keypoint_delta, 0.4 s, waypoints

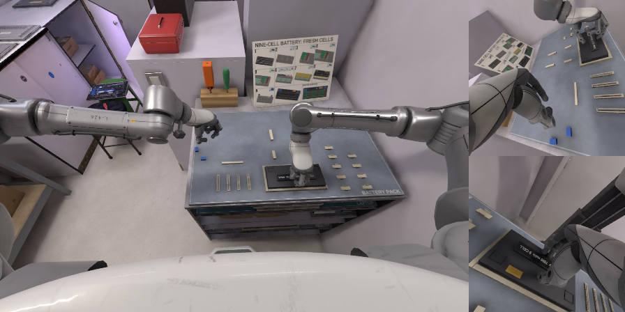R 237 602 309, 0 100 -1, 4 -1 -100, 40, tips 14 20 134, 26 77 136, 7 77 135, -11 43 70. L -93 518 414, 0 100 0, -84 0 -54, 6, tips 17 -34 121, 19 -66 123, 7 -47 79, -11 -44 71. Base. Camera 662, 0 84 55, 100 0 0

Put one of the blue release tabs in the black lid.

R549458546524499489475500510t501504501i500500500m500500500r500500502 L445549534489499503501500498t499502501i499496501m500500502r500500501 B500501500
